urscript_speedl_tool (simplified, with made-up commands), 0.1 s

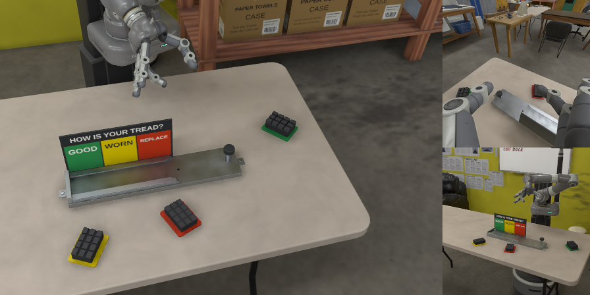R -80 945 1162, 63 48 -61, -71 2 -71, 89, tips 0 -59 176, 30 124 158, 0 53 178, -30 124 158. Base. Camera 1301, 4 73 68, 100 -5 0

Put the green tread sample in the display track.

speedl(in_tool([-0.087, -0.186, 0.115, 0.19, -0.40, -0.29]), a=5)
rq_move(130)
set_thumb([0.000, 0.035, 0.000])
set_index([0.000, 0.000, 0.000])
set_middle([0.000, 0.000, 0.000])
set_ring([0.000, 0.000, 0.000])
set_base([0.000, 0.000, 0.00])
